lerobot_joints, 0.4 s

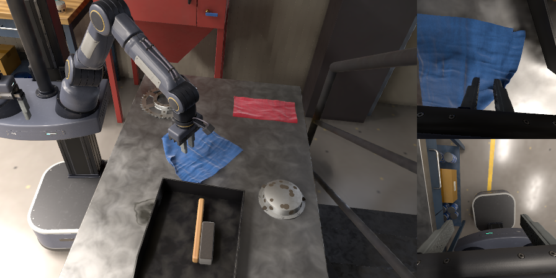R joints -42 31 8 82 -17 84 54, 373 58 245, 0 0 -100, 0 -100 0, 110. L joints 22 25 -30 80 -9 64 3, 356 576 94, -10 6 -99, 73 -68 -11, 22. Torso joints 518. Camera 1137 570 903, -71 7 -70, 5 100 4
{"right_j1.pos": -42.1, "right_j2.pos": 30.6, "right_j3.pos": 7.9, "right_j4.pos": 81.8, "right_j5.pos": -16.9, "right_j6.pos": 83.9, "right_j7.pos": 53.7, "right_grip.pos": 100, "left_j1.pos": 21.9, "left_j2.pos": 24.6, "left_j3.pos": -30.2, "left_j4.pos": 80.3, "left_j5.pos": -8.5, "left_j6.pos": 64.5, "left_j7.pos": 2.5, "left_grip.pos": 20, "t1.pos": 518.1}

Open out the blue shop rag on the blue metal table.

{"right_j1.pos": -42.1, "right_j2.pos": 30.6, "right_j3.pos": 7.9, "right_j4.pos": 81.8, "right_j5.pos": -17.0, "right_j6.pos": 83.8, "right_j7.pos": 53.7, "right_grip.pos": 100, "left_j1.pos": 23.5, "left_j2.pos": 14.3, "left_j3.pos": -28.1, "left_j4.pos": 91.1, "left_j5.pos": -11.3, "left_j6.pos": 61.4, "left_j7.pos": -14.3, "left_grip.pos": 20, "t1.pos": 518.1}
